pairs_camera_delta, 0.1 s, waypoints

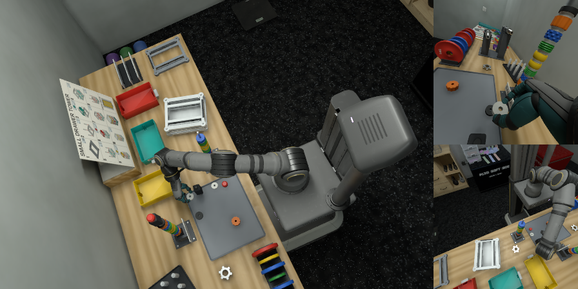R -117 220 1448, 54 38 75, -18 92 -34, 14, tips 13 21 104, 13 58 105, 6 37 56. Base. Camera 2268, -16 -37 -92

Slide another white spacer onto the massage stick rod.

position x=+2 y=-92 z=-74 rotation rx=+4.2 ry=+9.8 rz=+23.2 grip=-14 thumb thumb_x=+1 thumb_y=+8 thumb_z=-1 index index_x=+0 index_y=-6 index_z=-1 middle middle_x=+0 middle_y=+0 middle_z=-2 | base forward=+1 left=+0 turn_left=+0.0
